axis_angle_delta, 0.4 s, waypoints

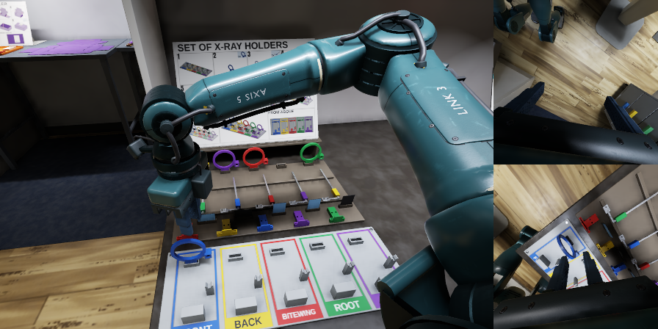R 402 -91 121, -2 0 -100, 73 -68 -1, 27. L 284 379 242, 0 0 -100, 0 100 0, 110. Base. Head -29 37. Camera 105 -42 463, 70 -39 -60, -48 -87 0

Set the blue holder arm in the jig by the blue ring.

right position: 4.5 -7.2 -2.6; rotation: -0.01 -0.01 -1.00 41.6
left position: 0.0 0.0 0.0
base: 0.0 0.0 0.0
head: 0.1 0.0
